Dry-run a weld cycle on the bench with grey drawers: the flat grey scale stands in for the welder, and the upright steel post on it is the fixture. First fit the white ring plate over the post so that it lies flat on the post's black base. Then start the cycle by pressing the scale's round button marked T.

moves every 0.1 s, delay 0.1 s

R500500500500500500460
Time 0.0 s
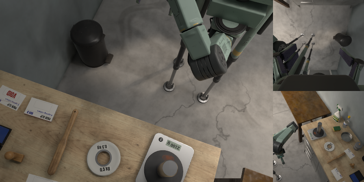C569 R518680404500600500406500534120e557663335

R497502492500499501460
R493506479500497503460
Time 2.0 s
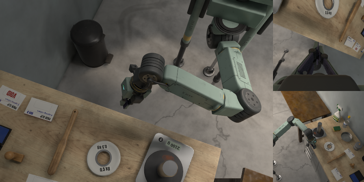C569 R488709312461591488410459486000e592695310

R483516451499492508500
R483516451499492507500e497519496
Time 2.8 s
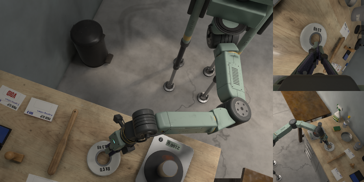C569 R475724271447582476425442468000e588708307

R492511481499496504500
R496504493
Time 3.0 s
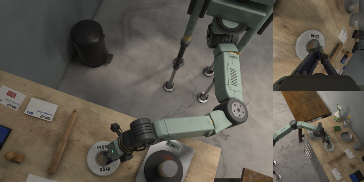C569 R473727266446580474427440466000e587710307

hold
R499499501500500500500
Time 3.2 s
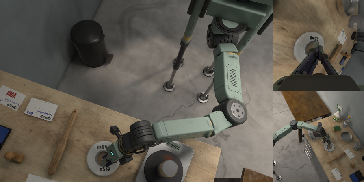C569 R473727266446580474428440465000e587711307

R500500500
hold
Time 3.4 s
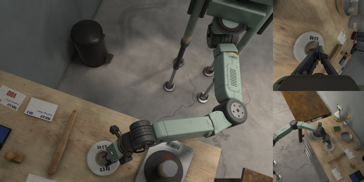C569 R473727266446580474428440465000e587710307

R497504504
R491510509
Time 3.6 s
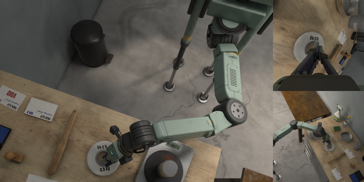C569 R473727267446580474428440465000e587711307

R489516510
R491520508
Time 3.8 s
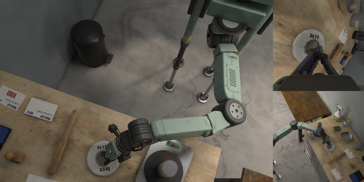C569 R470731269446580474428440466000e586712307

R495519505
R498519503
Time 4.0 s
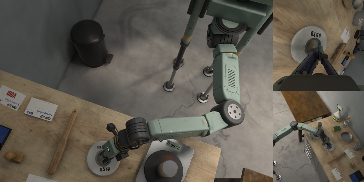C569 R469735270446580474428440465000e586714307

R501513503
R504506506500501500500
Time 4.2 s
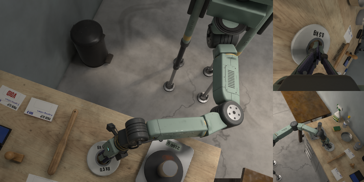C569 R469738270446580474428440465000e586716307

R507503512500502500500
R509503517501503500500e512508499
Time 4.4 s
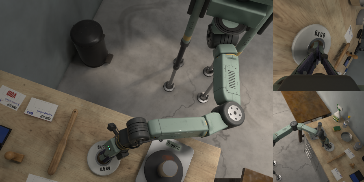C569 R470738272445579473429439466000e588716307

R512503521501504499500e514509498
R513503524501505499500
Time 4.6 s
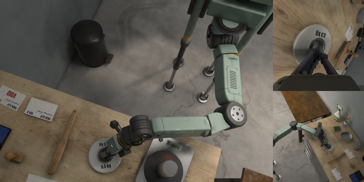C569 R472738275444579475428438467000e591718307

R514504528501505499500
R516503530500505499500
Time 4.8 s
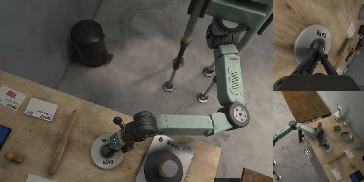C569 R475738280443578476428438469000e595719307

R517503532500505499500
R517503533501505499500
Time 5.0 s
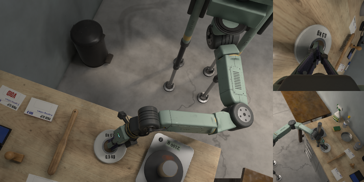C569 R478738285442578477427438472000e599720307

R518503533501506500500
R518503533500506500500
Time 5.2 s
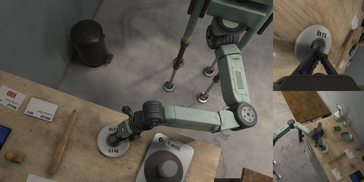C569 R481738291441578479427437474000e603721307

R517504531500505499500
R516504530501505499500
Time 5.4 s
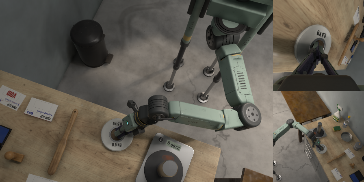C569 R485737297440578480426437477000e606721308

R515504529501505500500
R514504526501505499500
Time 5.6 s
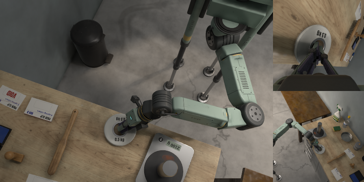C569 R488737302439577482426436479000e610722308

R511504523501504499500
R510504520501504499500e505505502
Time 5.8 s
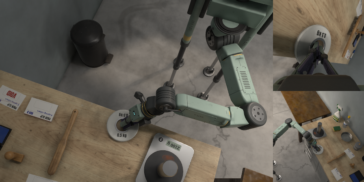C569 R490737305438577483426436480000e612723309

R509499516501503501500e508507502
R509491510500502504500e511507503
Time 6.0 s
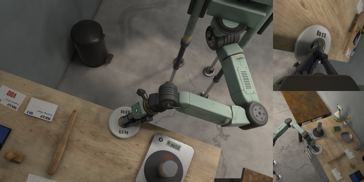C569 R491737308437576484426435482000e613724309

R509484506499501507500
R507480503498501509500
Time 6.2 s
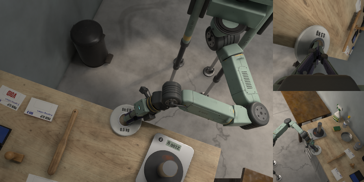C569 R493734310433573484429431483000e616726310

R505486501498501507500
R502493500
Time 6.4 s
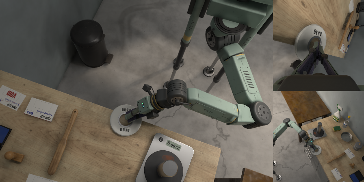C569 R494731310429569483433427484000e619727311

hold
hold
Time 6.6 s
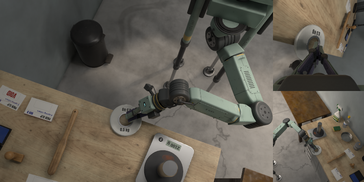C569 R494730310429568483434427485000e619727311

R502500501500500501536
R511499507499501506500
